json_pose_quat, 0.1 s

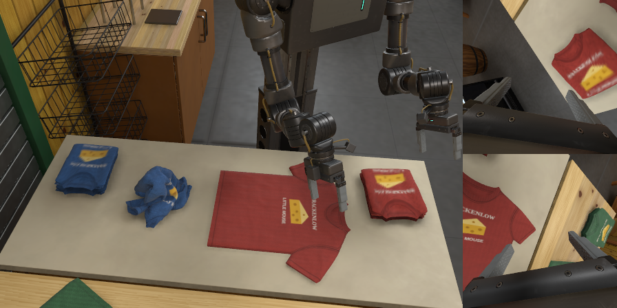R 548 -273 243, 47 0 -88, 88 10 46, 110. L 530 138 245, 47 0 -88, -88 -11 -47, 110. Base. Camera 1182 -856 1205, -66 30 -69, 42 91 0
{"right": {"position": [0.548, -0.273, 0.243], "rotation": [0.180, 0.652, 0.719, 0.160], "gripper": 0.110}, "left": {"position": [0.530, 0.138, 0.245], "rotation": [0.163, -0.722, 0.648, -0.179], "gripper": 0.110}, "base": [0.000, 0.000, 0.000]}

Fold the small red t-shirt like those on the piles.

{"right": {"position": [0.547, -0.273, 0.244]}, "left": {"position": [0.530, 0.137, 0.246]}, "base": [0.005, 0.000, -0.120]}
